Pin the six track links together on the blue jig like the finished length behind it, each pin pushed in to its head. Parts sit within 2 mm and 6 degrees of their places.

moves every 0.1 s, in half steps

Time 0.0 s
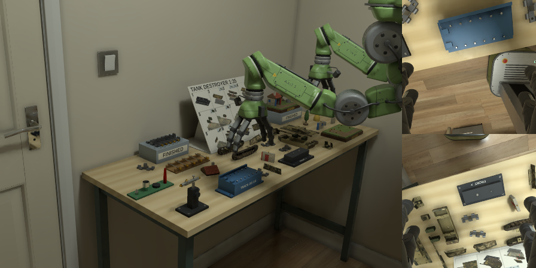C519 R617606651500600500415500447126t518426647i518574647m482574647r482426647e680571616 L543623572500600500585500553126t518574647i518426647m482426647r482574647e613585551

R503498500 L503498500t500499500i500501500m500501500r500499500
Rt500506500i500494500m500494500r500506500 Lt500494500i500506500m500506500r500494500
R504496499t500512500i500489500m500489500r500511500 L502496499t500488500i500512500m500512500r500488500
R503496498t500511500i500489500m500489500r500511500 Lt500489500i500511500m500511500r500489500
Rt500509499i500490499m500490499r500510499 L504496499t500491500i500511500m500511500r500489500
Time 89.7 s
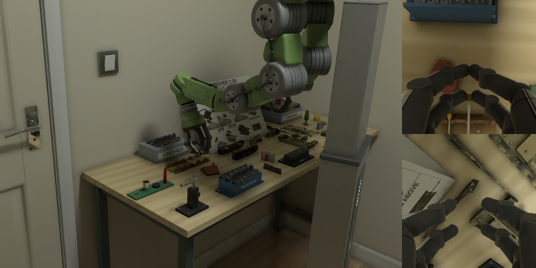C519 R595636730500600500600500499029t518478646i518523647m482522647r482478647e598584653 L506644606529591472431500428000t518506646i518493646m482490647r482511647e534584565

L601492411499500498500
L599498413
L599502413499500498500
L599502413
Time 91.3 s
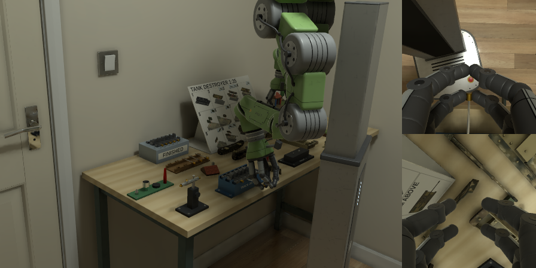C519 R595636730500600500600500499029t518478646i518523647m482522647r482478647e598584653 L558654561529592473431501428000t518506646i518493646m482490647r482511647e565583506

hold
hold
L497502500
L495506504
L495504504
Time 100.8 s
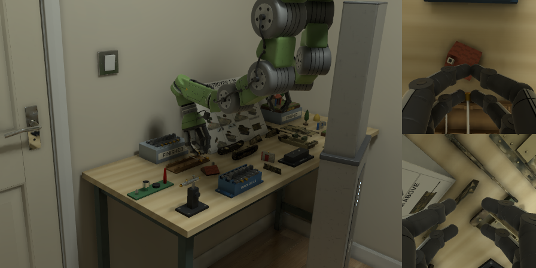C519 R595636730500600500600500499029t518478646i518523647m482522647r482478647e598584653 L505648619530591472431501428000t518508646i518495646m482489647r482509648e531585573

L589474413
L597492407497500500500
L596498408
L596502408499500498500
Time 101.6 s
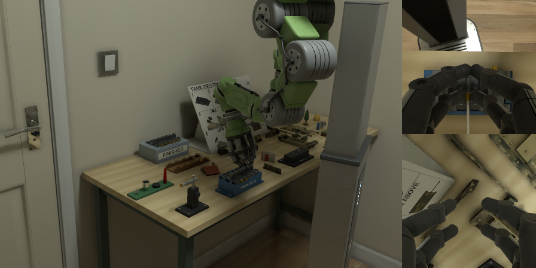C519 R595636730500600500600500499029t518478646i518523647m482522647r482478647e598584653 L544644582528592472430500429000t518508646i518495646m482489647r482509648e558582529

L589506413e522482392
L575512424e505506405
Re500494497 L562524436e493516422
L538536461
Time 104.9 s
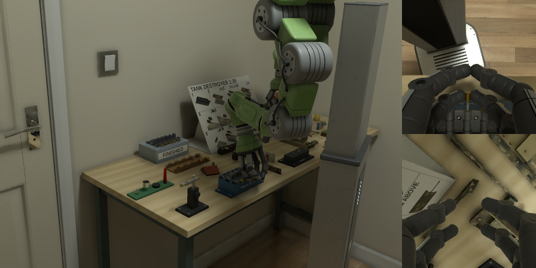C519 R595636730500600500600500499029t518478646i518523647m482522647r482478647e598584653 L551654575528592472430499429000t518508646i518495646m482489647r482509648e561588521

hold
Lt500498499
hold
hold
hold
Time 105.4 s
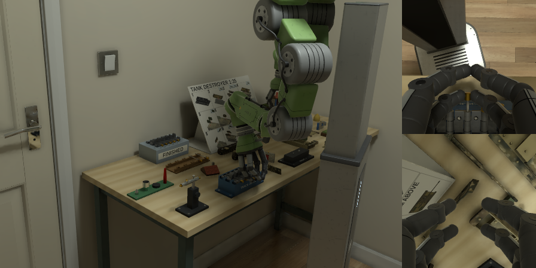C519 R595636730500600500600500499029t518478646i518523647m482522647r482478647e598584653 L551654575528592472430500429000t518508646i518495646m482489647r482509648e561589520

L499500498t500500499i500501499m500505498r500494497
Lt500504500i500495500m500501499r500500498
Lt500506500i500491500m500497499r500505499
L509500493t500506501i500491501r500506500
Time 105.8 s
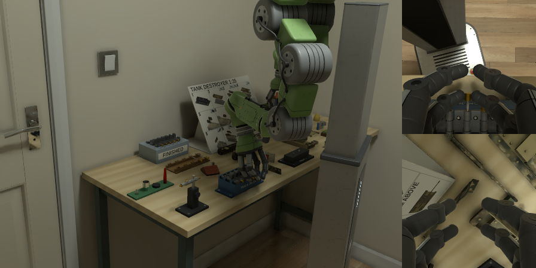C519 R595636730500600500600500499029t518478646i518523647m482522647r482478647e598584653 L551654575528592472430500429007t518513646i518489646m482487646r482512646e561589521

L520500487m500497500r500505500
L524502489t500501500
L522502496i500499500m500499500r500501500
L515500506
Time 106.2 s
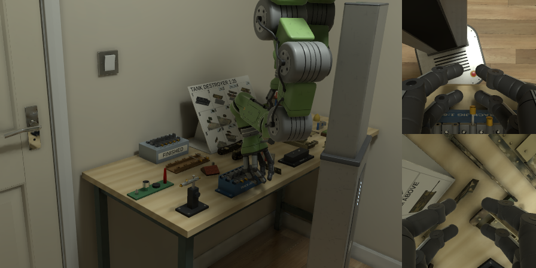C519 R595635729500600500600500499029t518478646i518523647m482522647r482478647e598584653 L555654573528592472430499429013t518515646i518485647m482485646r482515647e560588517

L507498512
L497500515r500499500
L490500513
L487500513
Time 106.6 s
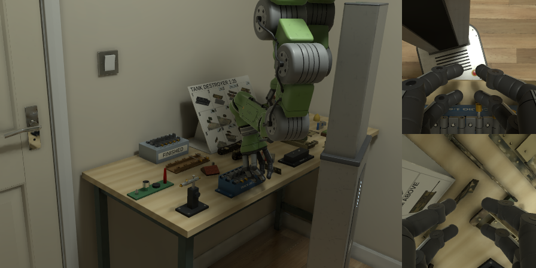C519 R595636730500600500600500499029t518478646i518523647m482522647r482478647e598584653 L554654576528592472430499429013t518515646i518485647m482485646r482515647e559589520

L489500511
L492500506
L496500501
hold
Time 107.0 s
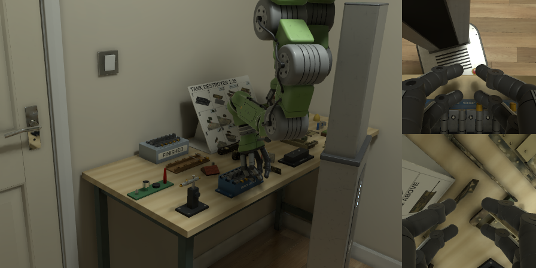C519 R595636730500600500600500499029t518478646i518523647m482522647r482478647e598584653 L553654578528592472430500429013t518515646i518485647m482485646r482514647e559589522

hold
L500498500
hold
hold
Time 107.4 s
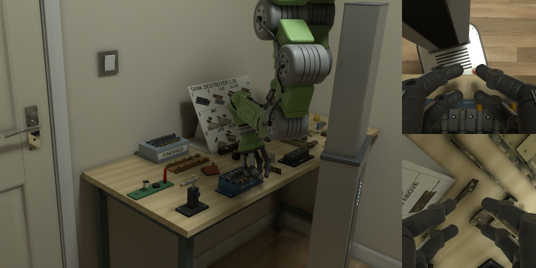C519 R595636730500600500600500499029t518478646i518523647m482522647r482478647e598584653 L553654578528592472430499429013t518515646i518485647m482485646r482515647e559589522

hold
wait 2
L504474495t500503500i500497500m500497500r500504500e501492492
L504450495t500508500i500492500m500493500r500509499e502484493
L475452527t500507500i500493500r500508500
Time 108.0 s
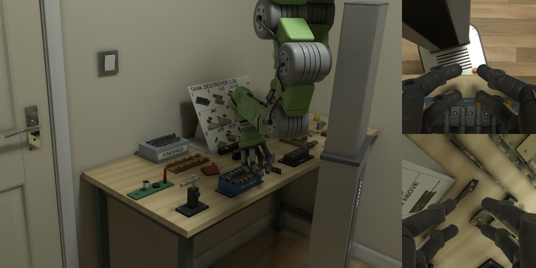C519 R595636730500600500600500499029t518478646i518523647m482522647r482478647e598584653 L553649577528592472430500429020t518518646i518482647m482482646r482518646e559587521

L439466568r500504500
L417482592499500498500
L412492599
L412498599499500498500
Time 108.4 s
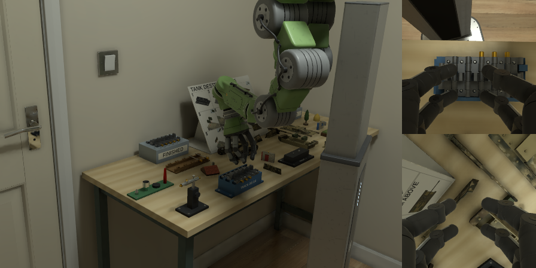C519 R595636730500600500600500499029t518478646i518523647m482522647r482478647e598584653 L538644595529591471430500429028t518522646i518478647m482478646r482522646e552585542

L411500597
L413500596
L414500592501498502500
L422500586
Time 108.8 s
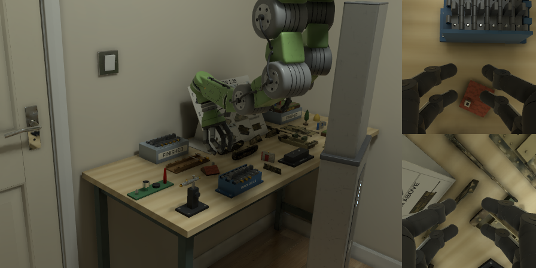C519 R595636730500600500600500499029t518478646i518523647m482522647r482478647e598584653 L520645615530591470430500428028t518522646i518478647m482478646r482522646e539583567

L431504577
L445514560503500500500
L460522544
L478526524
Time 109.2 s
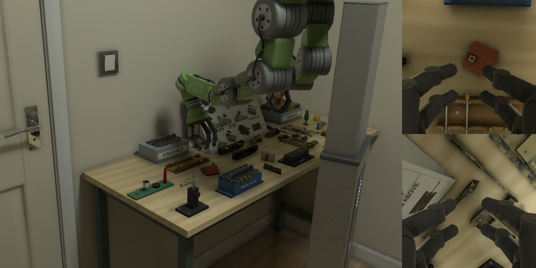C519 R595636730500600500600500499029t518478646i518523647m482522647r482478647e598584653 L507647629531590470431500428028t518522646i518478647m482478646r482522646e528582582

L493524508
L500514500
L500504497
hold
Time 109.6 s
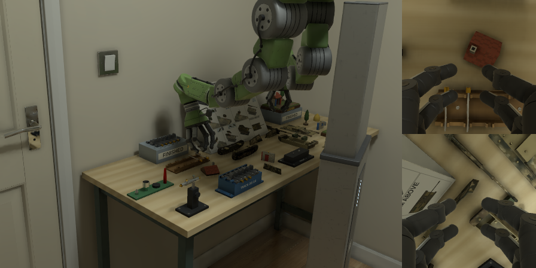C519 R595636730500600500600500499029t518478646i518523647m482522647r482478647e598583653 L506650631531591471431500428028t518522646i518478647m482478646r482522646e527583583

hold
L503520498t500498500i500503500m500502500r500498500
L503538498498500501500t500496500i500505500m500505500r500495500
L503546498t500496500i500505500
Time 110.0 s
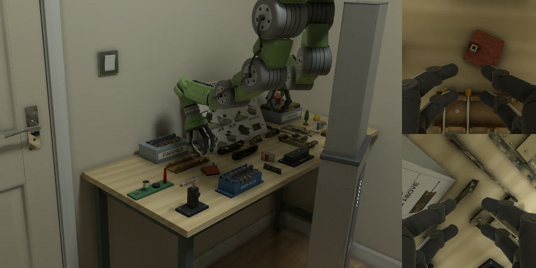C519 R595636730500600500600500499029t518478646i518523647m482522647r482478647e598584653 L507655631530591470431500428024t518520646i518480647m482480646r482520646e527585584

L502542499t500496500i500505500m500505500r500495500
L500532497t500496500i500505500m500505500r500495500
L500516497t500496500i500505500m500505500r500495500
L500506497t500496500i500505500m500505500r500495500
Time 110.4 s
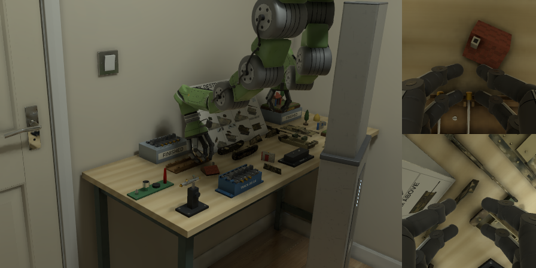C519 R595636730500600500600500499029t518478646i518523647m482522647r482478647e598583653 L506661631530591470431500428013t518515646i518486647m482486647r482514646e527586585

Lt500496500i500505500m500505500r500495500
Lt500496500i500505500m500505500r500495500
Lt500496500i500505500m500505500r500495500
Lt500496501i500505500m500500499r500500499
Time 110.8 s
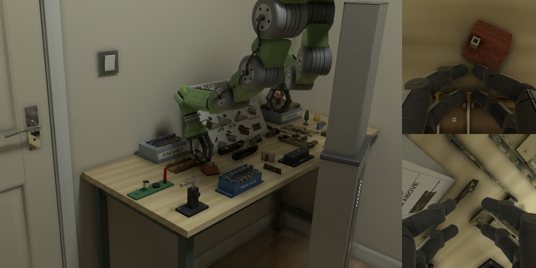C519 R595636730500600500600500499029t518478646i518523647m482522647r482478647e598583653 L507662631530591470431500428002t518510646i518492647m482489647r482511647e527587585

Lt500496500i500504500m500500499r500500499
Lt500495500
Lt500497498i500505497m500508498r500492498
hold
hold
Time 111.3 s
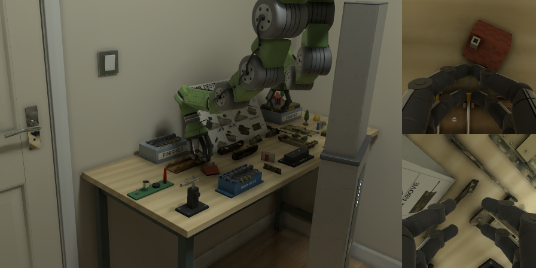C519 R595636730500600500600500499029t518478646i518523647m482522647r482478647e598583653 L507662631530591470431500428000t518507646i518495646m482490647r482510647e527587585

L502470496
L507440492
L528422471
L551422445500500500500
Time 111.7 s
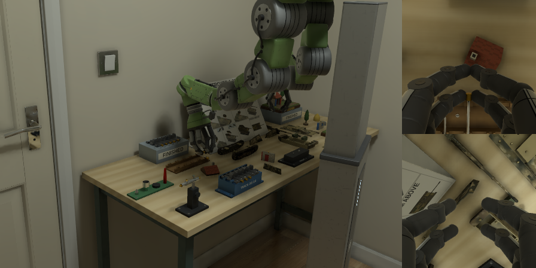C519 R595636730500600500600500499029t518478646i518523647m482522647r482478647e598583653 L510650627530591471431500428000t518507646i518495646m482490647r482510647e530585581

L573444421
L586472408
L592492400499500498500
L591498402
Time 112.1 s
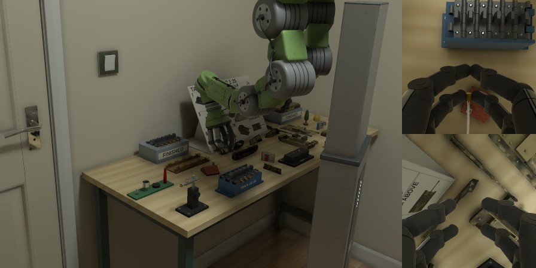C519 R595636729500600500600500499029t518478646i518523647m482522647r482478647e598583653 L528644608529592473431500428000t518507646i518495646m482490647r482510647e543584560

L591502402499500498500
L591502402
L593500402499500498500
L592500403
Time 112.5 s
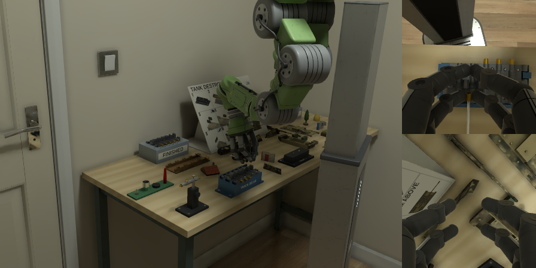C519 R595636730500600500600500499029t518478646i518523647m482522647r482478647e598583653 L547644589528592473431500428000t518507646i518495646m482490647r482510647e555583536

Re500502500 L589502403500502500500e525468389
L586506408e510482393
Re500498500 L574514419
L560524433
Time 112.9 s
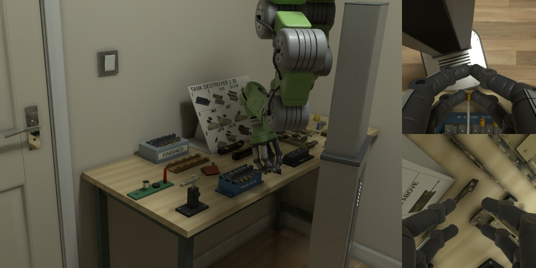C519 R595635729500600500600500499029t518478646i518523647m482522647r482478647e598584653 L563646571527592473430500429000t518507646i518495646m482490647r482510647e557580514

L535536457t500498499
L514546482
L500536500
L494522505
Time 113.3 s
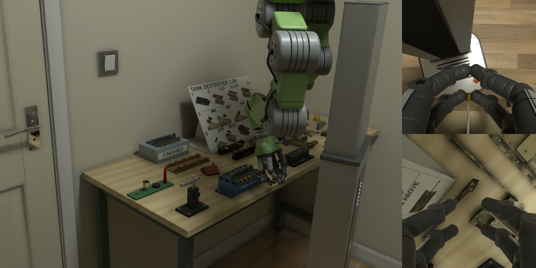C519 R595636729500600500600500499029t518478646i518523647m482522647r482478647e598583653 L566653568528592473430500429000t518508646i518495646m482490647r482510647e555582509

L494508505t500498499
hold
Le501530492
hold
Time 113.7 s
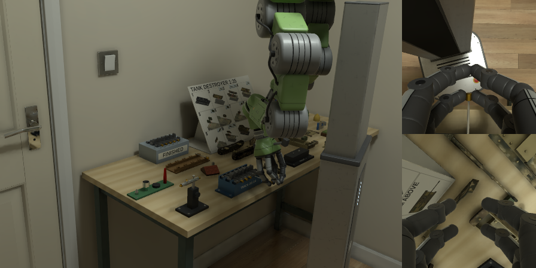C519 R595636730500600500600500499029t518478646i518523647m482522647r482478647e598583653 L565654568528592473430500428000t518508646i518495646m482490647r482510647e556583510

hold
L500500500
hold
L498498504
L496498505
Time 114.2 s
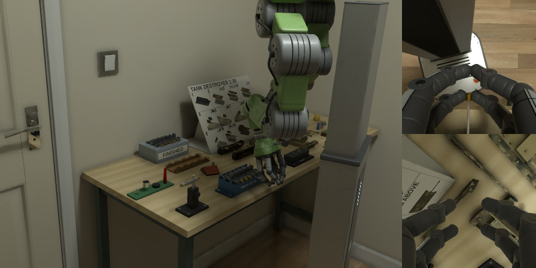C519 R595636730500600500600500499029t518478646i518523647m482522647r482478647e598583653 L565654569528592472430500428000t518508646i518495646m482490647r482510647e556584510

L495498506e504510505
L495500504
L495500504
L495500504
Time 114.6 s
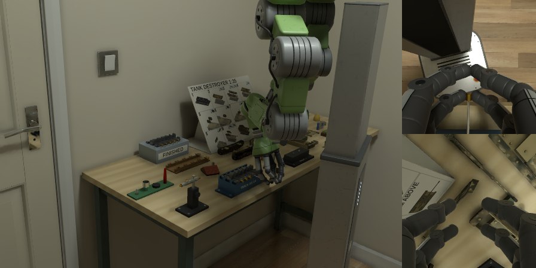C519 R595635730500600500600500499029t518478646i518523647m482522647r482478647e598584653 L564654570528592473430500428000t518508646i518495646m482490647r482510647e556585512

hold
hold
hold
L494500502
L489500509
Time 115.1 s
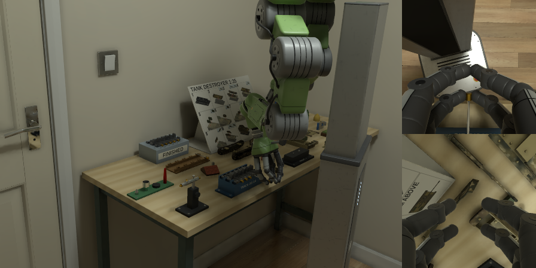C519 R595636730500600500600500499029t518478646i518523647m482522647r482478647e598584653 L563654571528592473430500428000t518508646i518495646m482490647r482510647e556586512

L481500515
L478500520
L473500524
L472500527
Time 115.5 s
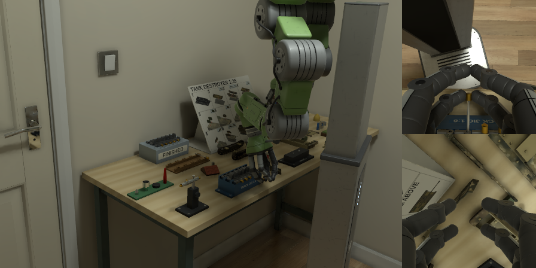C519 R595636730500600500600500499029t518478646i518523647m482522647r482478647e598584653 L558654575528592473430500428000t518508646i518495646m482490647r482510647e558587518

L478500520
L484500515
hold
hold
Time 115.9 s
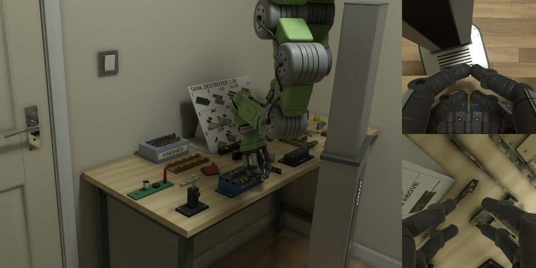C519 R595636730500600500600500499029t518478646i518523647m482522647r482478647e598584653 L555654579528592472430500428000t518508646i518495646m482490647r482510647e558588522

L500498497
hold
L499500498
hold
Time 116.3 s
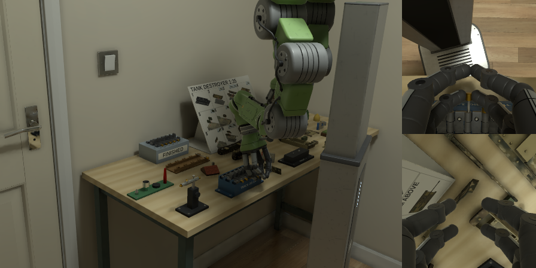C519 R595636730500600500600500499029t518478646i518523647m482522647r482478647e598584653 L555654579528592473430500428000t518508646i518495646m482490647r482510647e558588522

hold
hold
hold
L500500500t500499499i500502499m500505498r500495498
